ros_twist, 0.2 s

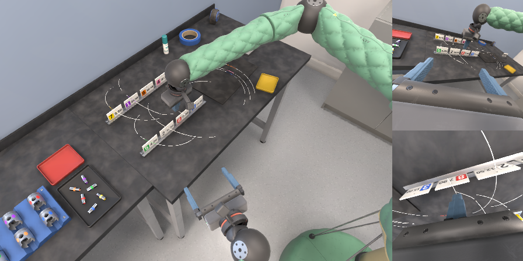R 850 -430 60, 14 -13 -98, 59 81 -2, 0. L 690 -96 156, 56 -80 -21, -81 -59 7, 110. Camera 675 193 826, 9 -56 -82, -99 -14 -1

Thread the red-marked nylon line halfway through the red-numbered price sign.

right_twist: {linear: {x: -0.016, y: 0.021, z: -0.015}, angular: {x: 0.23, y: 0.35, z: 0.56}}
right_gripper: {position: 0.000}
left_twist: {linear: {x: 0.001, y: -0.002, z: -0.001}, angular: {x: 0.00, y: 0.00, z: 0.00}}
left_gripper: {position: 0.110}
